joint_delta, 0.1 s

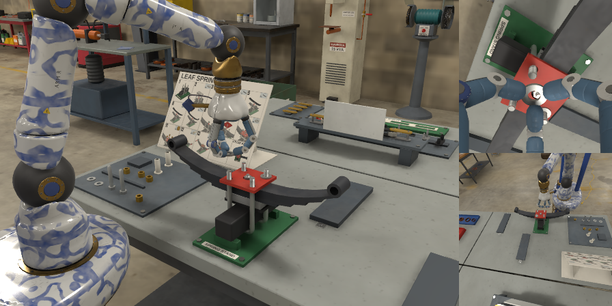R joints 17 8 -13 105 2 67 -30, 406 -188 1072, -1 0 -100, 100 1 -1, 20, tips 0 -19 132, 15 8 133, -16 8 133. Torso joints 528. Base. Camera -306 -750 1441, 73 57 -38, 61 -79 -2

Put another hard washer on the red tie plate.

R503511499526502463494485t500503498i495497497m505498497
